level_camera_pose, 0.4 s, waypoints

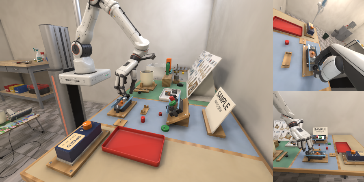R -60 263 707, 0 100 0, -79 0 -61, 29, tips 20 43 177, 34 90 178, 9 95 178, -14 56 91, -30 54 83. Base. Camera 340, -1 34 94, 100 3 0
R485566427500600500421500439029t500500500i500500500m500500500r500500500l500500500 B500500500

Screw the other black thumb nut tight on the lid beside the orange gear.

R485559427500600500421500439038t501493500i500506500m500502499r500501501l501501501
